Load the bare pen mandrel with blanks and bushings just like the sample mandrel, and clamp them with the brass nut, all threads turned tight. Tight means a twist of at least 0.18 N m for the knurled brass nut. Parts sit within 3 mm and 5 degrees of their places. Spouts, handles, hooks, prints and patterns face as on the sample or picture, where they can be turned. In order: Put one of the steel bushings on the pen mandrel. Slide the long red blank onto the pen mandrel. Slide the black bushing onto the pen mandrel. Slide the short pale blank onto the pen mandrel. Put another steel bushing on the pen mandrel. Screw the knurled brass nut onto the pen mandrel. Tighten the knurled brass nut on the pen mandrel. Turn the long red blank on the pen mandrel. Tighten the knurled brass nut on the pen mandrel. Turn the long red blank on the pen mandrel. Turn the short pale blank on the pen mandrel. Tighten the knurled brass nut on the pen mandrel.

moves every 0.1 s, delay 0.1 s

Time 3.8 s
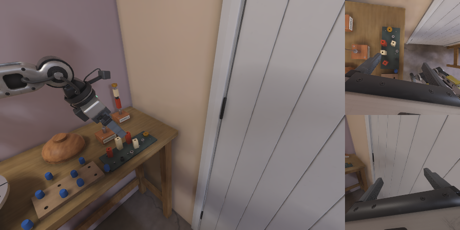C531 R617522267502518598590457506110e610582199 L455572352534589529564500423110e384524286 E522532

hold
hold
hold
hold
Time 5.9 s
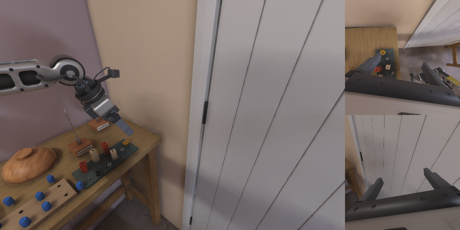C531 R619521258509518598590457499110e608582190 L464572356537589527559500419110e389522294 E526532

E605505
E595505
E566504
hold
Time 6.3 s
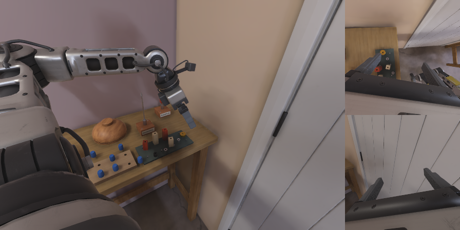C532 R621521208548518586582457463110e582582151 L519571360544589509521500402110e425522334 E551533

hold
hold
hold
hold
hold
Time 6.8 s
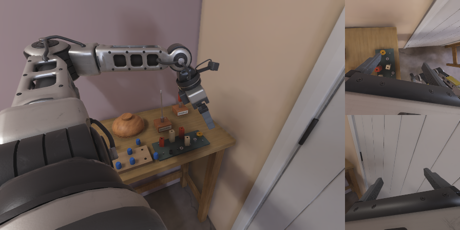C533 R618521198555518581579457456110e576581145 L529571359545589506513500401110e434522340 E555533

L499507504500499500460
L498516510500498500460
L497526517500496500460
L496534521500495500460
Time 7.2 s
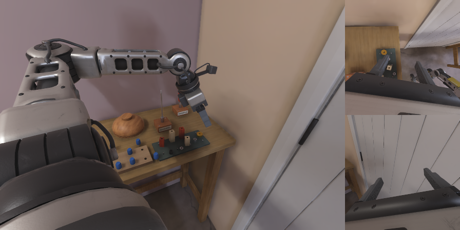C533 R618521198555518581579457456110e576581145 L529576361545589507515500401070e434523340 E555533

L495538523500494500500
L495538524500494500500
L496538520501494500500
L498537514501495500500
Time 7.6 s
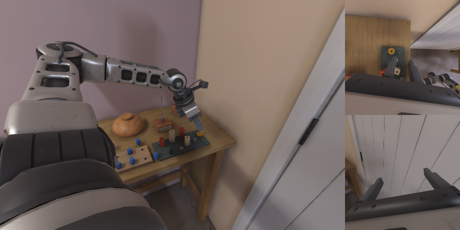C533 R618521198555518581579457456110e576581145 L527592371544589510523500403031e436524342 E555533

L499530508500496500500
L499521503
L500510501
hold
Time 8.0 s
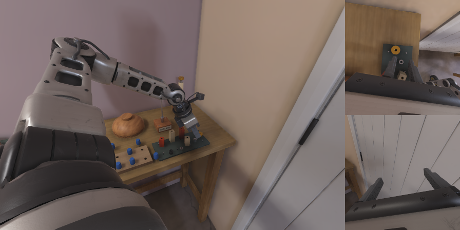C533 R618521198555518581579457456110e576581145 L526604374543589512528500404031e442522344 E555533

L500500500
hold
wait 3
L500509500
L500517500
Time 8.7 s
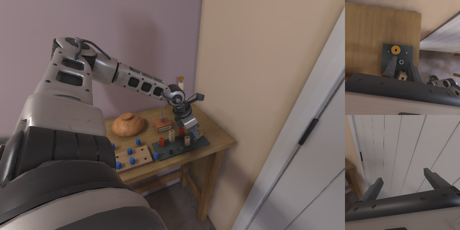C533 R618521198555518581579457456110e576581145 L526604374543589513528500404031e443522345 E555533

L499518499
L500513499
L500507500
hold
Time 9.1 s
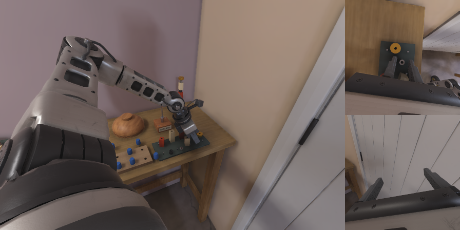C533 R618521198555518581579457456110e576581145 L526611374543589513528500404031e446521346 E555533

hold
L500500500
L500501500500500500479
hold
hold
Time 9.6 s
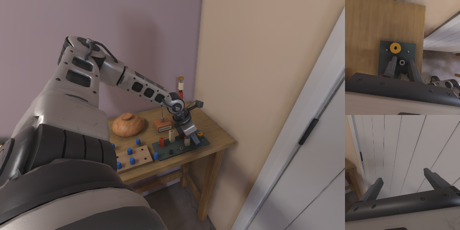C533 R618521198555518581579457456110e576581145 L526612374543589512528500404029e447521346 E555533

L500499500500500500497
L500498500
L500489500
L498478501500499500500e483503494
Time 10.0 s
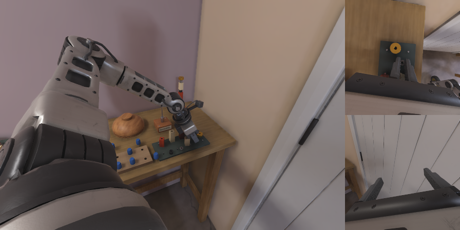C533 R618521198555518581579457456110e576581145 L526611374543589513528500404013e447521346 E555533

L490467505500491500500e465523488
L482461510500483500500
L477459514500479500500e467564482
L473458516500478500500
